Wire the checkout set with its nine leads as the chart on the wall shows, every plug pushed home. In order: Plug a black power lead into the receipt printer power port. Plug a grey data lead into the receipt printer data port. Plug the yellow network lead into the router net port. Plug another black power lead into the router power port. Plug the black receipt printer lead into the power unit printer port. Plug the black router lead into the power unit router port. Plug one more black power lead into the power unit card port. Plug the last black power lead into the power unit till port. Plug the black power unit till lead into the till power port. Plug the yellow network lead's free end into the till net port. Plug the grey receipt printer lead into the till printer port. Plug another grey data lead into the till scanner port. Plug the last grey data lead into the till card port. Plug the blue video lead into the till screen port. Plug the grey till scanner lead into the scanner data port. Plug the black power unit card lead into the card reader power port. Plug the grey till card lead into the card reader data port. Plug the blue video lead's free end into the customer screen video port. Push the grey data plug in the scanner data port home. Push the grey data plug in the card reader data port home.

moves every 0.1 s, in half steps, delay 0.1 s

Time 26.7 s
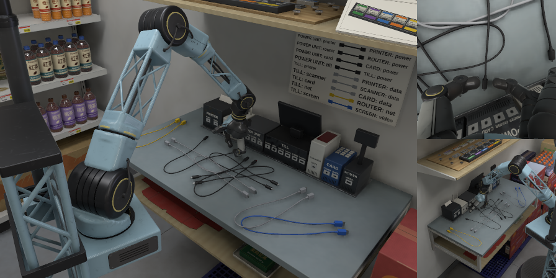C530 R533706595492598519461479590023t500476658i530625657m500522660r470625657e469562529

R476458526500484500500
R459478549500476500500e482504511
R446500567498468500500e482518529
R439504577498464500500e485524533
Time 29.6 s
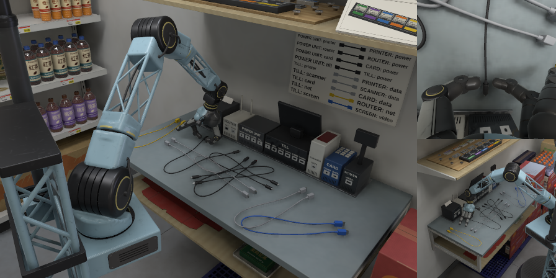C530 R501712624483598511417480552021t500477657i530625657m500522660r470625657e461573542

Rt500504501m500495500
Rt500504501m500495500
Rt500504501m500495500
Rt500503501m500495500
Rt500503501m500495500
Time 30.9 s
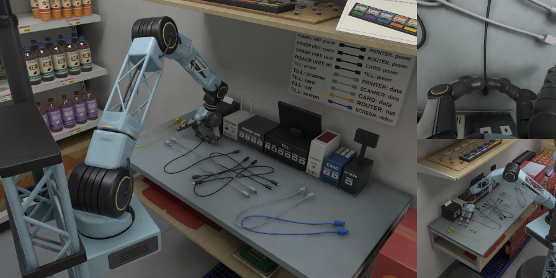C530 R501713624483598511417480552000t500486657i530623659m500508659r470623659e462573542

R498494500t500513493i500492506m500480487r500492506
R500484500t500512494i500492506m500481488r500492506
R502474498t500509496i500492506m500485492r500492506
R502470498t500506497i500492505m500489494r500492505
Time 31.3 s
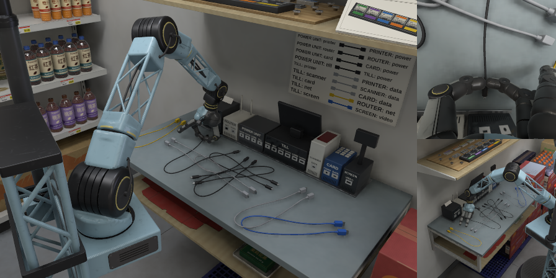C530 R501711624482598511417479552000t500487657i530613667m500508660r470613667e462572541

R500468500
R500470502t500507497i500497502r500497502
R500476500i500496502r500496502
R500486500
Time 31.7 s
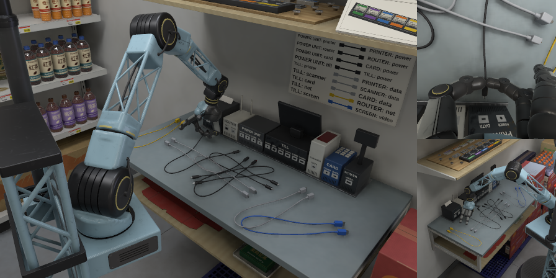C530 R501704624482598511417479552000t500487658i530606671m500508660r470606671e461569539

Rt500507496i500498501r500498501
Ri500497501r500497501
hold
R498498500t500508495i500497501m500487492r500497501
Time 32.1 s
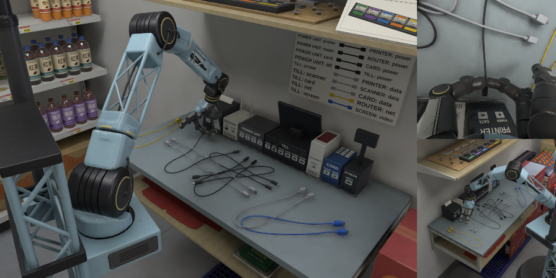C530 R501703624482598511417479552000t500487658i530601674m500508660r470601674e461569538

R496484503502502502500i500496502m500486491r500496502
R493472509505504505500i500496502r500495502
R485476523512510512500i500496502e512490488
R474490539522516523500e528496487
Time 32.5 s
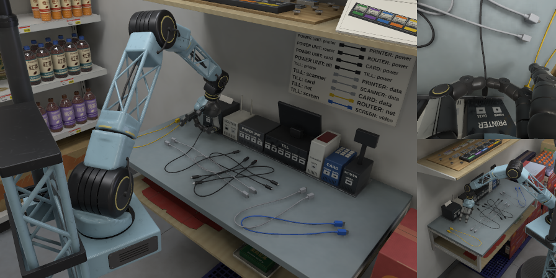C530 R500699626480597514419475553000t500487658i530597676m500508660r470596676e461567537

R469492546527518528500t500509494m500484490
R471488545527518530500t500511493m500482488
R485498545525516526500t500513492m500479486
R501516544519512519500t500515490m500476483
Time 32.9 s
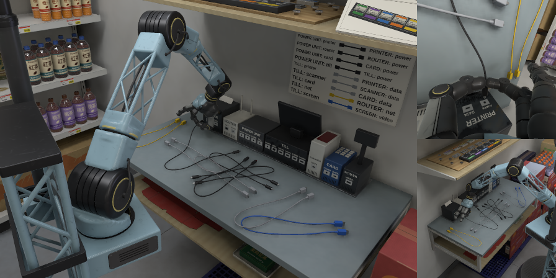C530 R493697636465587534433451556000t500487658i530595676m500508660r470594676e468567534

R512524535512506512500t500516489m500474481
R512522522t500518488m500472478
R508514509t500517489i500499500m500473480
Rt500514491i500497501m500478484r500497501
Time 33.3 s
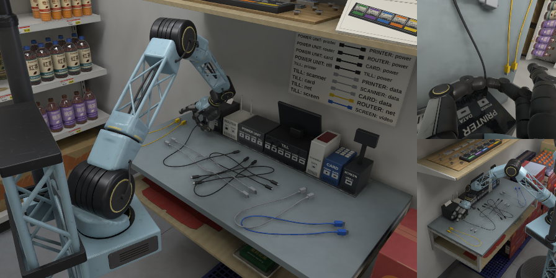C530 R495701643461582541439443555000t500487658i530595676m500508661r470594676e477572535

Rt500511494i500495502m500482489r500494502
Rt500509495i500497501m500485491r500497501
Rt500508495i500499500m500486492r500500501
R503500504497500496500t500507496i500502499m500488493r500503499
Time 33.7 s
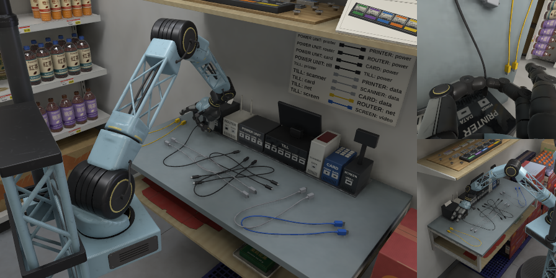C530 R495701643461582542439443555000t500487658i530591678m500508661r470590678e477573536

R505500505492500491500t500506496i500503499m500490494
R504502510490500485500t500505497m500491495r500502499
R504502510487498484500
R506500509485498484500m500492495
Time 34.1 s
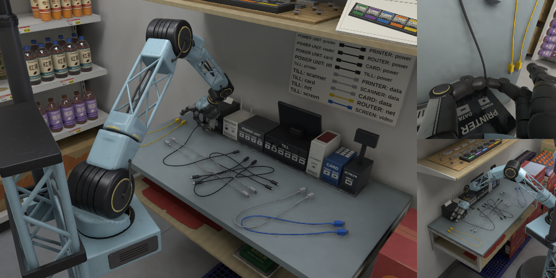C530 R497702644468588535434452558000t500487658i530594677m500508661r470594677e471574539

R508500511485500484500i500501500m500493496
R508500511487500484500m500492495
R508500509490500487500i500501499m500493496r500501499
R505502507t500504498i500502499r500503499
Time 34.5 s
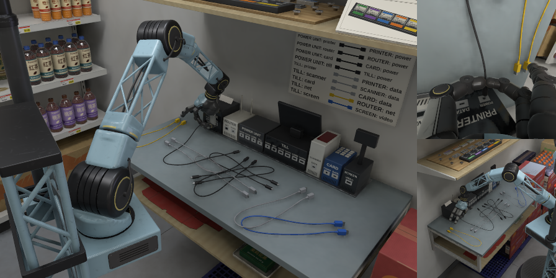C530 R498702646476593527430464562000t500487658i530595677m500508661r470594677e465575543

R503504506i500504498r500504498
R503504504i500504498r500504498
R502502502i500504498m500494497r500504498
R503500504i500503498e493506505
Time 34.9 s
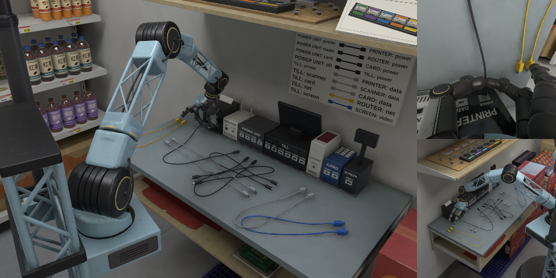C530 R499703647477594526430466562000t500487659i530598675m500508661r470598675e464577545

R505500503e493506505
Ri500502499m500493496r500502499e498504502
R504498501t500505497i500499501r500499500
Ri500497502m500491495r500497501
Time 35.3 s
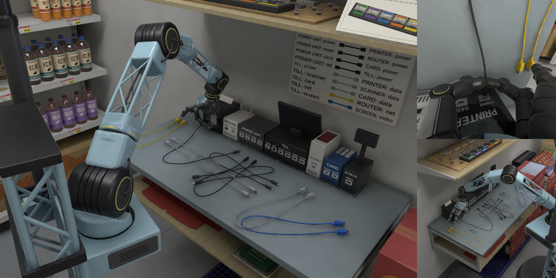C530 R500703647477594526430466562000t500487659i530601673m500508661r470600673e463578546

Rt500506496i500495502m500491494r500496502
R504498501498500498500t500507496i500496502m500489494r500497502
R504494501493500495500i500497501m500489493r500497502
R502492502487500492500
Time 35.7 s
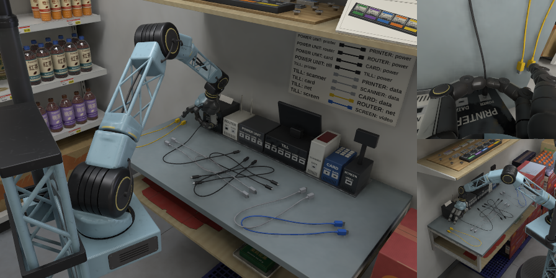C530 R500703647478594525429467563000t500487659i530596676m500508661r470597675e463578546

R501490504482500491500
R501492504482500491500
R503492504482500489500
R501490504484500490500
